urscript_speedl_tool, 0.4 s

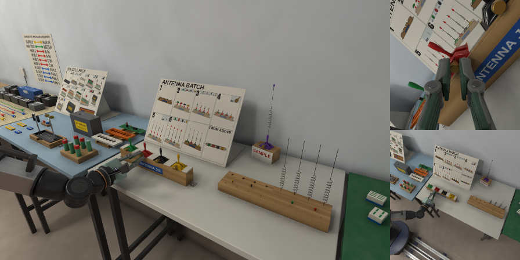R -211 416 703, 55 0 83, 46 84 -30, 10. Base. Camera 476, -1 41 91, 100 2 0

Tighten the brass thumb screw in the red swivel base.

speedl(in_tool([0.000, 0.000, 0.000, 0.01, 0.00, 1.16]), a=5)
rq_move(187)
set_base([0.000, 0.000, 0.000])
